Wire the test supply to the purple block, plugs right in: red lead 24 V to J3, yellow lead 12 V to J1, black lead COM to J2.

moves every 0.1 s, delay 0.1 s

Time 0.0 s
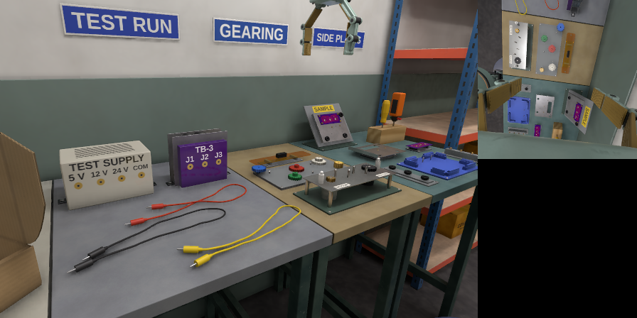C518 R569491513500600500450500586176e632328452

hold
B504500500
B515500500
B530500500
B544500500
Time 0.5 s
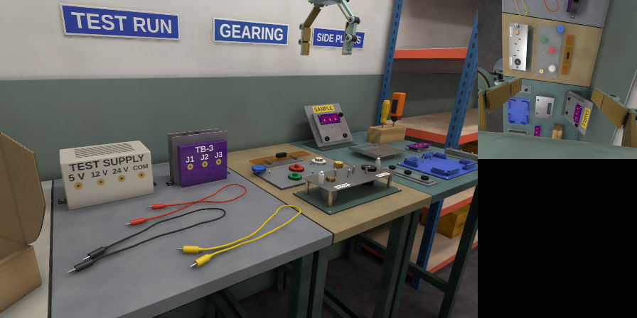C518 R568491513500600500450500586176e631328451

B552500500
B555500500
B552500499
B544500499
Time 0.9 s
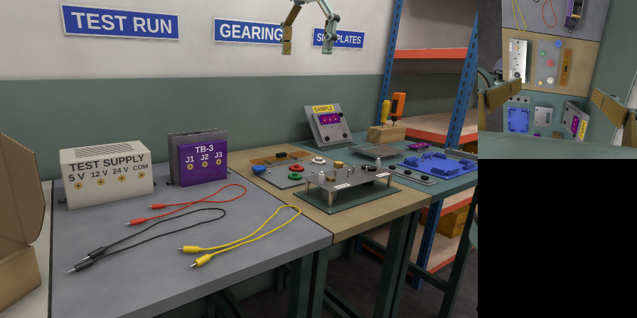C518 R547491500500600500450500586176e613328440

B532500500
B517500500
hold
hold
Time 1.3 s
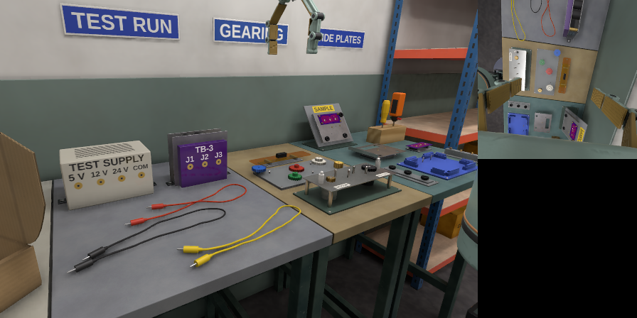C518 R536492494501600500450500587176e600328433

hold
hold
hold
hold
R495504495500500500460
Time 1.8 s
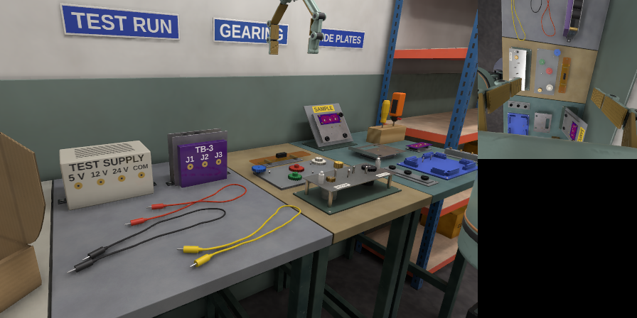C518 R537491495500600500450500586176e600328433

R489509489500501500460
R479516480500502500460
R471522474500502500460
R466526469500502500460
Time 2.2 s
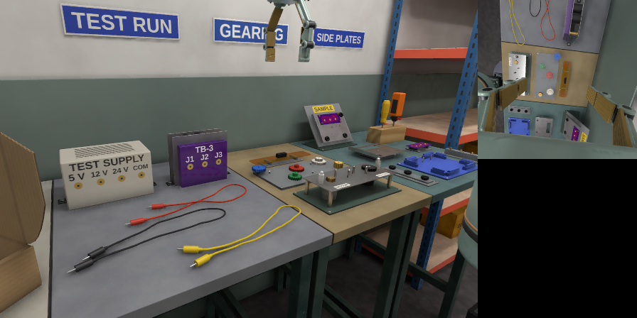C518 R532495491500600500451500587155e596330433

R465527467500502500460
R465527466500503501460
R465527467499503502460
R465527467499503502460
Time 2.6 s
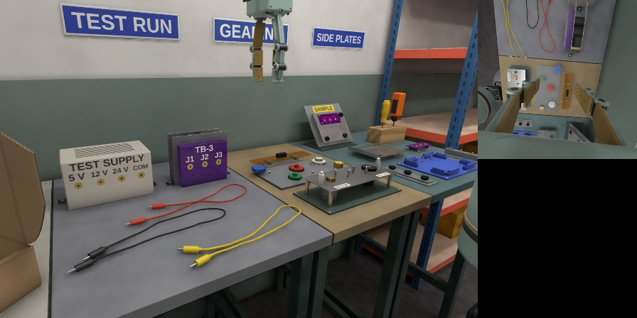C518 R515508476502600501455500589090e582336431

R465527467499503502465
R464528466499503502500
R464528467499503502500
R464527467499503502500
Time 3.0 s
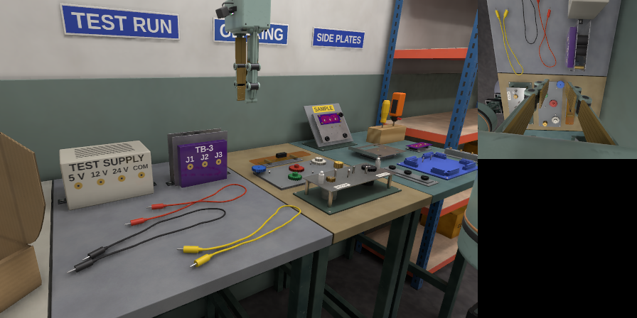C518 R502518464502600500459500591048e567343427

R464527467500503502500
R464527467500503502500
R465528466499503502500
R464527467499503502500
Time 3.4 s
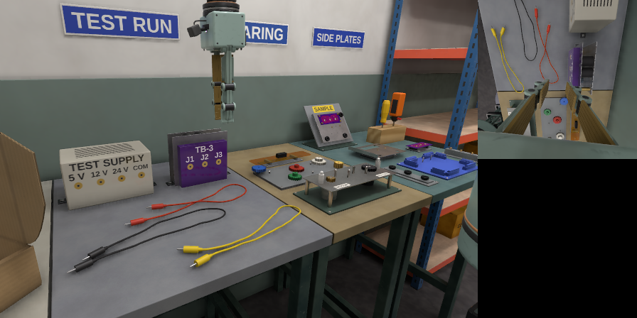C518 R484532448502600501464500593047e552353422

R464527467499503502500
R464527467499503502500
R464528467499503502500
R464528467499503502500
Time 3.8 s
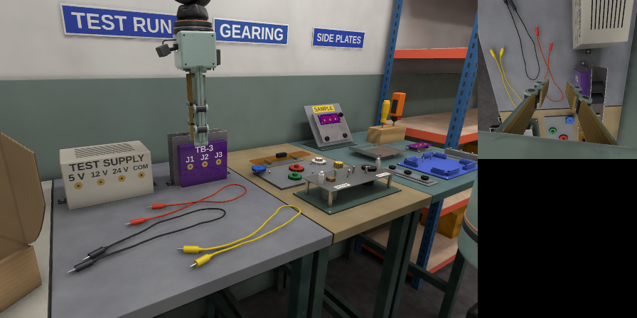C518 R468543435502600501468500595047e538364415

R465529468499503502500
R468530471499503502500
R472532474499503503500
R478530480
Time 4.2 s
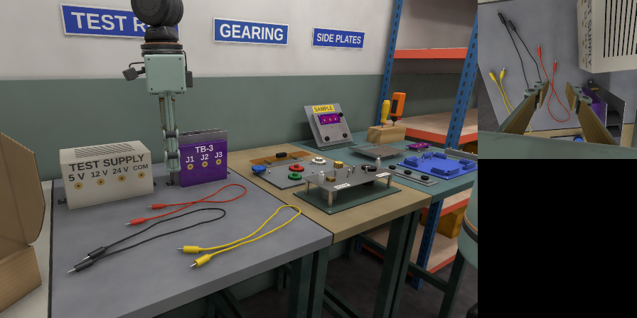C518 R455554423502600500472500596047e525377408

R485526486500501502500
R490519493500501502500
R495515496
R497508498
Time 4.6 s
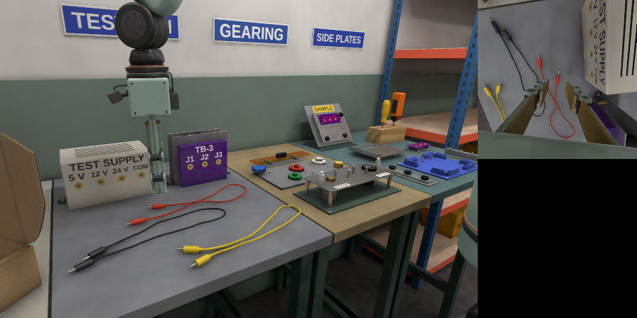C518 R448567417502600501474500597047e517388404

R499505499
hold
hold
hold
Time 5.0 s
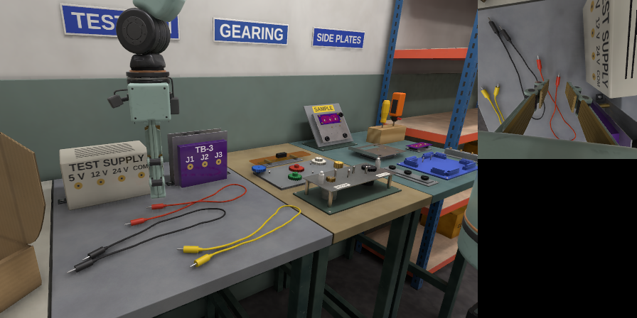C518 R447568416500600500474500597047e516389404

R501505501500501500474
R502510501
R503517501500500500500
R503521501
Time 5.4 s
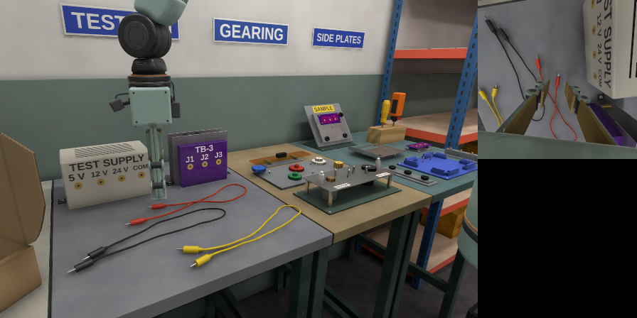C518 R448571416500600500475500597037e516390404

R502520501
R501517501
R500509500
R500505500
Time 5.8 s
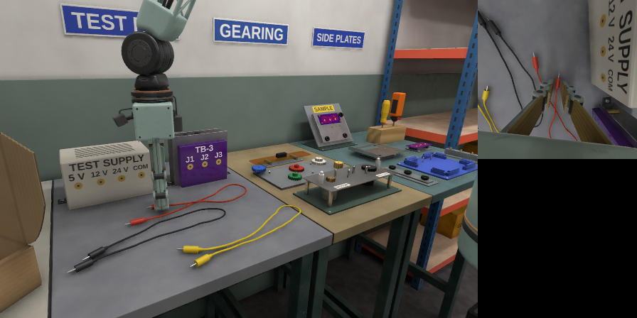C518 R449579417501600500475500597021e513396405

R500502500
R500501500500500500478
hold
hold
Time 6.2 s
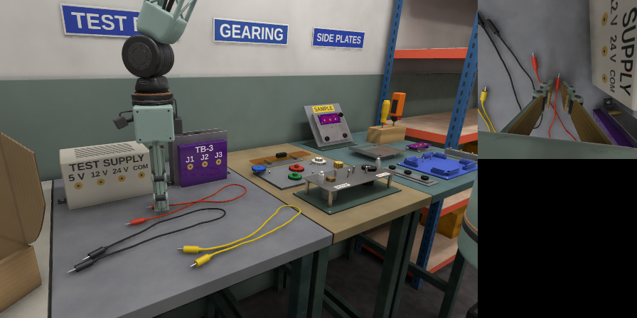C518 R449580417500600500475500597021e512397405

hold
hold
hold
hold
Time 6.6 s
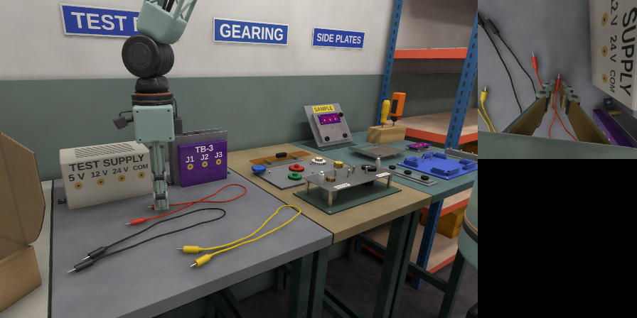C518 R449580417500600500475500597011e512397405

hold
R502493501500503500500
R504483502500508500500
R507468505500514500500
R511459507500520500500
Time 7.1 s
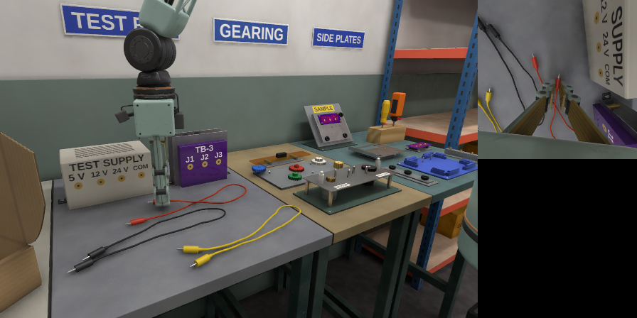C518 R449577417500600500480500598011e514394405

R520459511499526499500
R527467515499529499500
R537481521499531498500
R544492523500532498500
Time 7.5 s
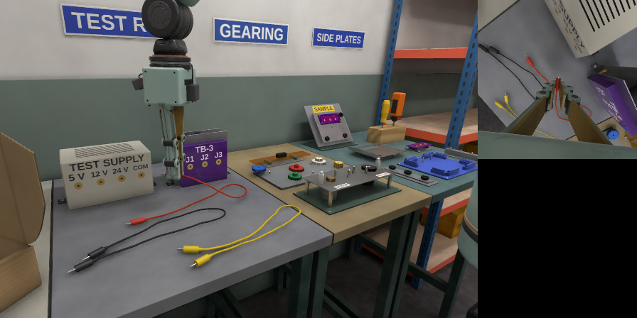C518 R459560422498600500522500598011e524379408

R547499525500532499500
R547500525500532498500
R545503526500531498500
R540508525500528498500
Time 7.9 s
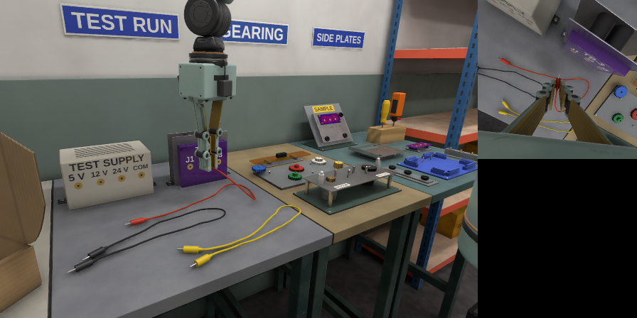C518 R479559432498600500565501576011e533370416

R530512522500521498500
R521514518501515498500
R512513513501510498500
R507510509501506499500
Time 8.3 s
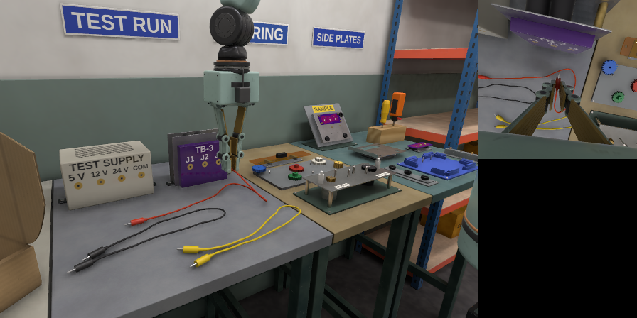C518 R491563440499600499583501556011e536370424

R504506506501503499500
R503504503
hold
hold
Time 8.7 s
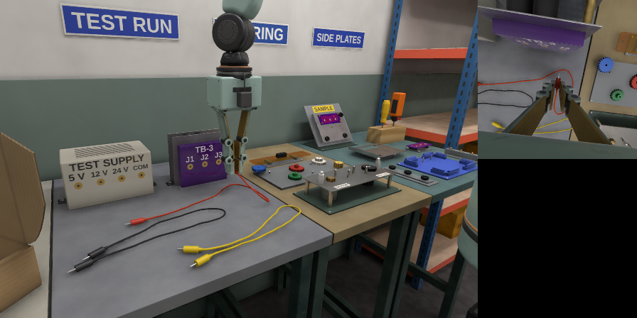C518 R494566443500600500586500550011e535372427

hold
R497500506
R494500511
R491500517
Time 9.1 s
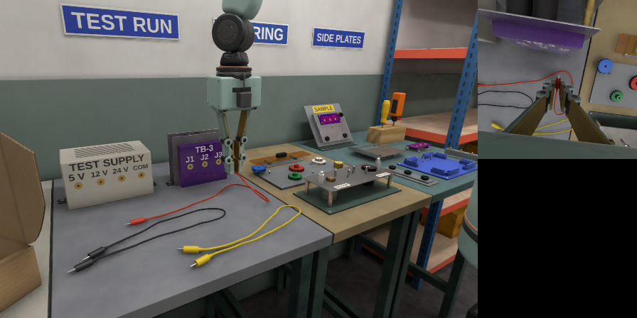C518 R493566443500600501586499551011e535372427

R489500520
R488500520500500501500
R489500518
R492500514
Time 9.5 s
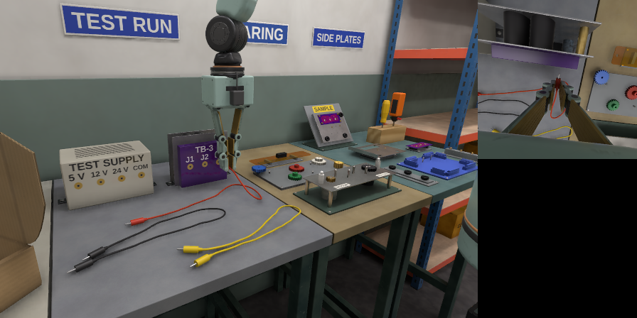C518 R489566452501600499586500551011e535375432

R494500510
R495500508
R494500508
R493500511
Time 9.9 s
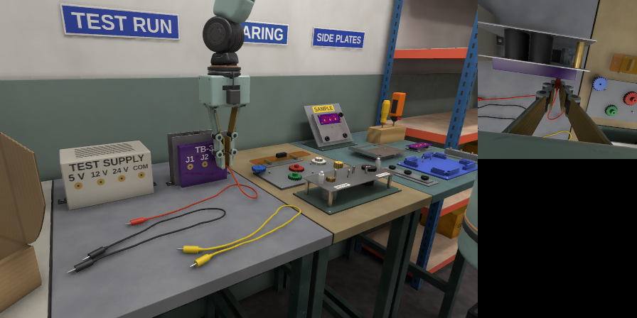C518 R486566456500600499586500551011e535376435

R494500511
R495500510
R496500508
R498500504
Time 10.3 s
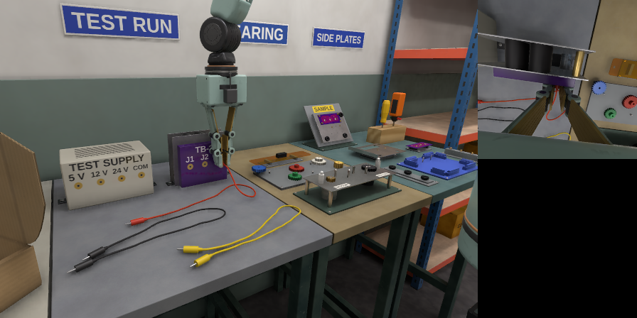C518 R485566459501600499586500551011e535378436

R500500500
R501500499
R502500499
hold
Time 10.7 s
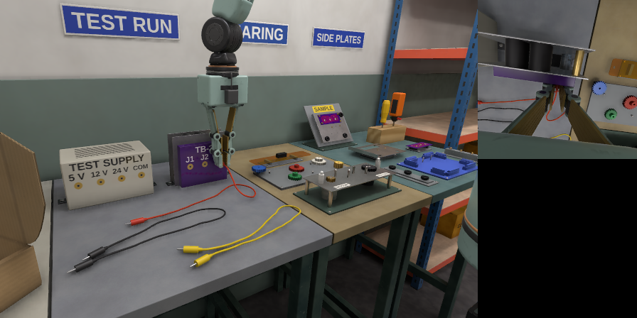C518 R485566458499600500586501551011e535377436

hold
R498500506
R495500511
R497500507
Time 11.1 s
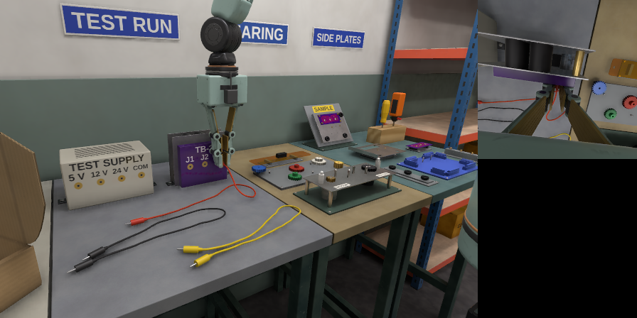C518 R485566459501600499586500551011e535377436

R500500502502501501512
R500500500
hold
hold
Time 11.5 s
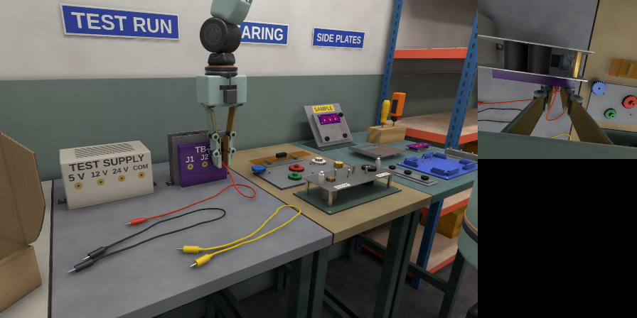C518 R485566459501600499587500550023e534378436

R501498500
R501492499501499500500
R500485497500497500525
R497482491500493500500
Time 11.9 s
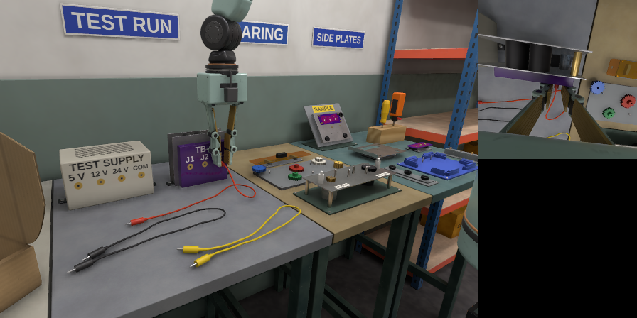C518 R485564459500600500586500551026e535376436

R492483484500488500500
R483489473500481500500
R475496464500474500500
R470502458500470499500
